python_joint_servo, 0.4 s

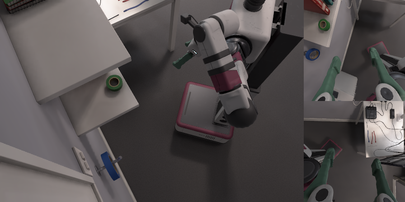R joints 52 121 105 -46 104 4, 253 -294 1381, 39 15 -91, 47 -88 6, 100. L joints 54 120 122 -49 98 29, 242 271 1331, 41 -2 -91, -24 -97 -8, 78. Torso joints 828. Camera 210 741 2081, 11 -35 -93, -96 -27 -1
right.servo_j([0.903, 2.107, 1.840, -0.804, 1.809, 0.072])
right.gripper.move(0.100)
left.servo_j([0.946, 2.097, 2.134, -0.859, 1.711, 0.508])
left.gripper.move(0.078)
torso.move(0.828)

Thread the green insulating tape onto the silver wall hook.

right.servo_j([0.899, 2.111, 1.840, -0.801, 1.805, 0.068])
left.servo_j([0.575, 2.081, 2.039, -1.081, 1.420, 0.387])
